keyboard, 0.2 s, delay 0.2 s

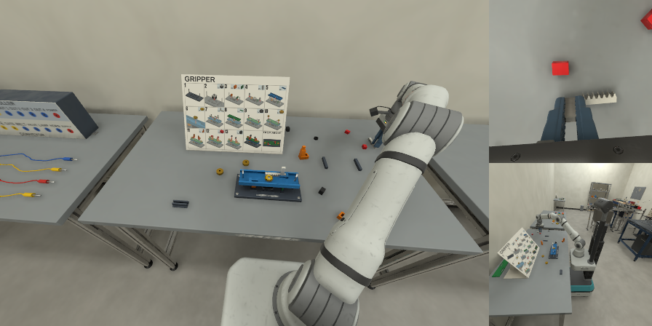R 579 498 586, -1 100 1, 12 -1 99, 11. Base. Camera 524, 0 73 68, 100 0 0

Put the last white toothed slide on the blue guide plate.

> a33 r16 s14 e4 x11
